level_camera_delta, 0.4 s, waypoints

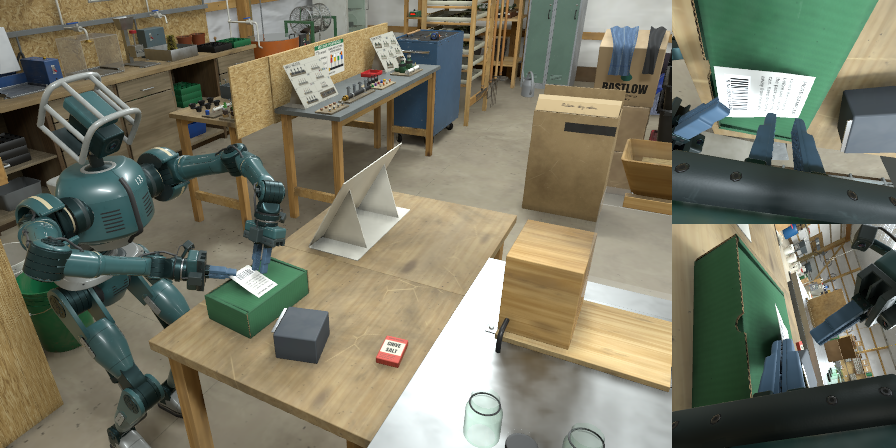R -324 787 1240, 98 19 8, 20 -97 -14, 0. L -239 752 1212, -20 94 -29, 81 -1 -59, 20. Base. Camera 1696, -2 46 89, 100 4 0

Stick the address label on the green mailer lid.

R500512501500500500499 L499552496500500500500 B500500500
